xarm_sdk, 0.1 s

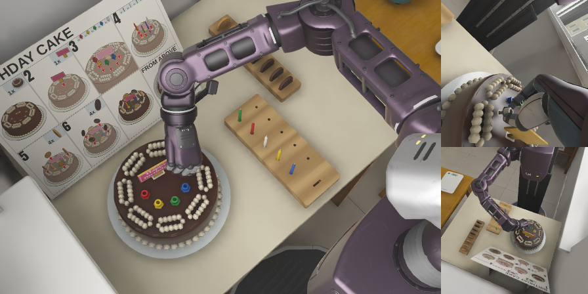R 427 34 126, 10 29 -95, -91 41 3, 2, tips 13 28 104, 14 48 105, 6 38 53, -8 35 47, -18 35 43. Base. Camera 140 213 991, 28 -28 -92, -72 -70 -1
arm.set_servo_cartesian([427.2, 33.8, 126.1, 178.4, 17.6, -114.6])
arm.set_gripper_position(21)
arm.move_thumb(13.1, 28.2, 104.3)
arm.move_index(13.6, 47.8, 105.4)
arm.move_middle(5.6, 37.8, 53.1)
arm.move_ring(-8.5, 34.9, 47.2)
arm.move_little(-18.2, 35.1, 43.0)
base.move(0.0, 0.0, 0.0)

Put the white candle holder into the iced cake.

arm.set_servo_cartesian([427.3, 33.6, 118.1, 178.4, 17.6, -114.6])
arm.set_gripper_position(4)
arm.move_thumb(14.6, 39.8, 100.9)
arm.move_index(14.7, 37.1, 101.3)
arm.move_middle(5.6, 37.8, 53.0)
arm.move_ring(-8.6, 35.1, 46.9)
arm.move_little(-17.9, 35.1, 43.2)
base.move(-0.1, 0.2, 0.0)
